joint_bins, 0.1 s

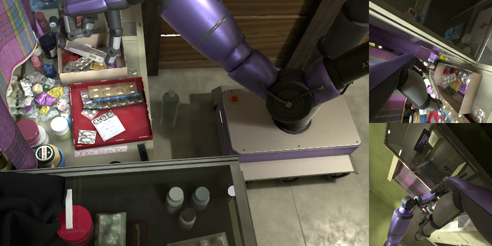R joints 4 12 3 118 81 -56 29, 663 -142 1184, 1 100 -7, 99 0 13, 168, tips 26 -18 216, 37 182 218, 7 183 219, -22 184 213, -49 181 180. L joints 45 6 -41 84 0 -79 9, 934 125 985, 23 36 -90, -92 40 -8, 84, tips 25 -8 218, 26 -157 220, 11 -79 110, -18 -75 98, -39 -73 89. Torso joints 604. Camera 823 886 1893, -15 -47 -87, -99 12 10

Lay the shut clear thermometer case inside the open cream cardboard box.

128 128 128 128 128 128 128 255 128 128 128 128 128 128 128 128 128 128 128 128 128 128 128 128 126 127 126 127 130 129 105 128 128 128 128 128 128 128 128 128 128 128 128 128 128 128 128
